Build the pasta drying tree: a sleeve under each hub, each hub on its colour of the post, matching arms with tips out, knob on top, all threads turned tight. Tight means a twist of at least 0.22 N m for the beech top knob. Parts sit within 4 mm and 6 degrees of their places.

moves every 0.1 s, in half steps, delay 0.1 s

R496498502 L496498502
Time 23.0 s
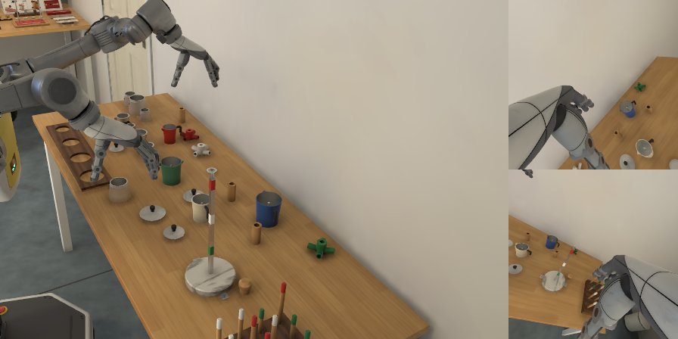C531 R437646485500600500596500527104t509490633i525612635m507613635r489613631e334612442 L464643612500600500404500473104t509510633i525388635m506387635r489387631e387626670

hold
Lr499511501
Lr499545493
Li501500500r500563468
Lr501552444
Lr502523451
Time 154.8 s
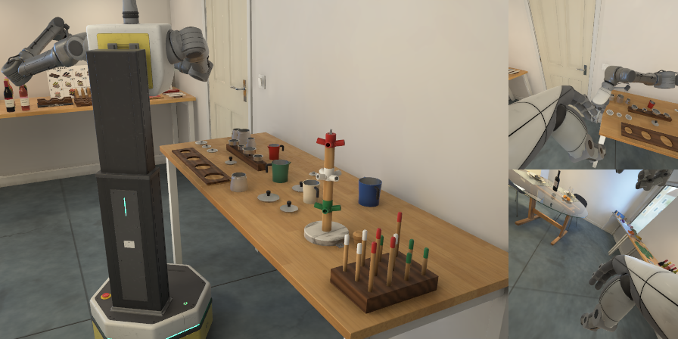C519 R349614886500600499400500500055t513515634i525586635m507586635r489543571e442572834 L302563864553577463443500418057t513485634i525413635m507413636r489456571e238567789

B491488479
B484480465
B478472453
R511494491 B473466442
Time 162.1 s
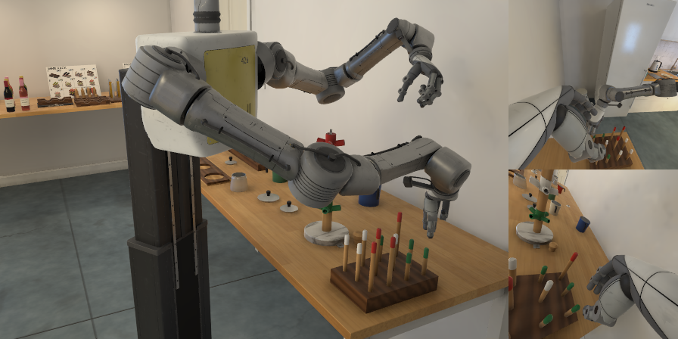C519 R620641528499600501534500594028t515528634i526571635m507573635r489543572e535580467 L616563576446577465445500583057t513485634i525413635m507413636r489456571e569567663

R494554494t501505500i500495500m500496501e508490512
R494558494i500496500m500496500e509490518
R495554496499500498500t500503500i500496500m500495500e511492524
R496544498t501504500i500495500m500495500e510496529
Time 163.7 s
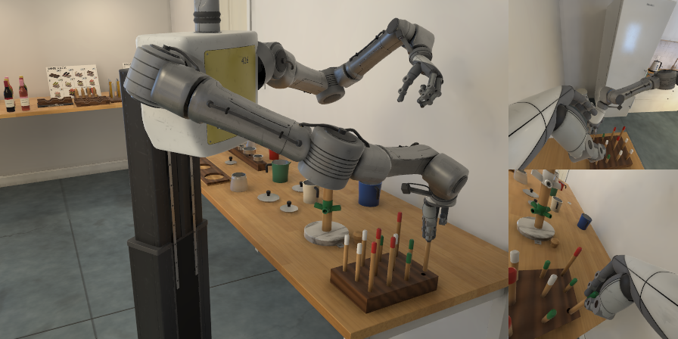C519 R619641527500600499534501594002t517540634i525558636m507560635r489544566e539569462 L616563576446577465445500583057t513485634i525413635m507413636r489456571e569567663

R494396502498490494500t500512496r500501497e507446474
R491440504495474482500t500512496r500501497
R489474509493462471500t500512496r500501497
R488484510492460467500t500512496r500501498
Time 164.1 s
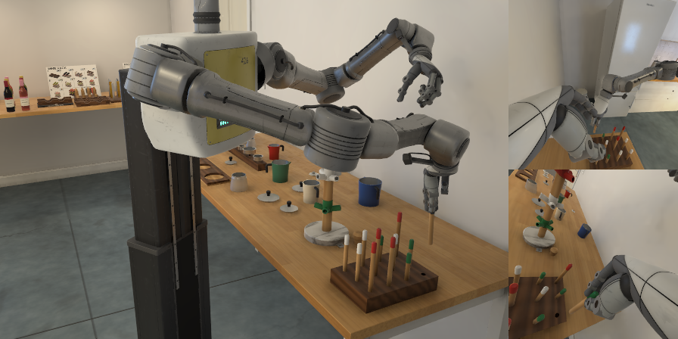C519 R619624527509600497523500597002t517540634i525557636m507560635r489544563e540557455 L616563576446577465445500583057t513485634i525413635m507413636r489456571e569567663

R485486517491460465500t500512496
R482486519490460466500t500512496r500502499
R479488523490460466500t500512496
R477488527490458466500t500512496
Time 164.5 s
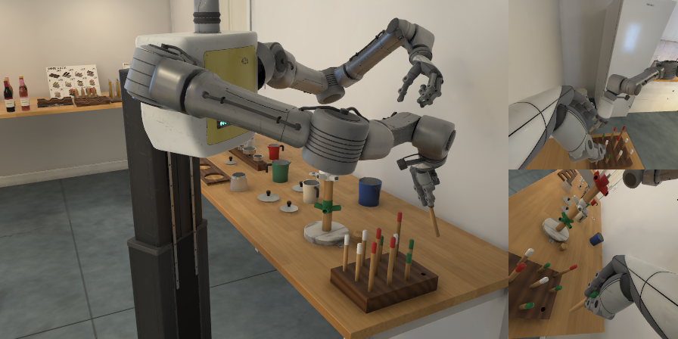C519 R618621531534594497495505600002t517540634i525557636m507560635r489546561e538558451 L616563576446577465445500583057t513485634i525413635m507413636r489456571e569567663

R472490530490460466500t500512496e499494496
R469490533490460466500t500512496
R465494535490460466500t499512496
R461498535490460466500t499512496
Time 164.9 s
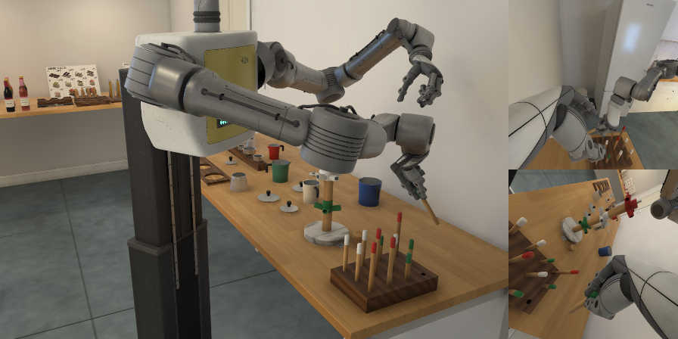C519 R613619538556583504469516594002t517540634i525557636m507560635r489547560e537556449 L616563576446577465445500583057t513485634i525413635m507413636r489456571e569567663

R456502539490462466500t499512496
R449506539488462464500t499512496e491528497
R444510539488460464500t499512496e488534496
R439514538490460466500t499512496
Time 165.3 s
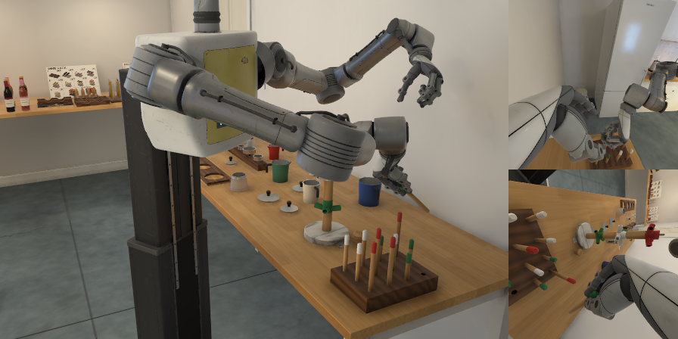C519 R605619546572567516451534580002t517540634i525557636m507560635r489547560e536560447 L616563576446577465445500583057t513485634i525413635m507413636r489456571e569567663

R436520538490460466500t499512496
R429526537490462466500t499511496
R421532536490462463500t499511496
R415538535490460463500t499511496
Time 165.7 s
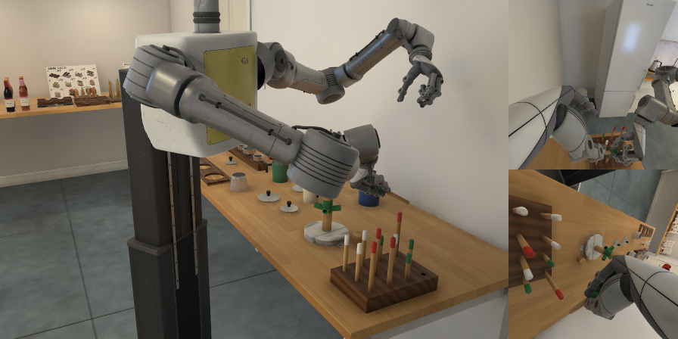C519 R592623555580550533442553562002t517540634i525557636m507560635r489547560e533567446 L616563576446577465445500583057t513485634i525413635m507413636r489456571e569567663

R410546531491460465500t499512496
R404554530491460465500t499512496
R401562525491460465500t499512496
R400566523493460464500t498512496
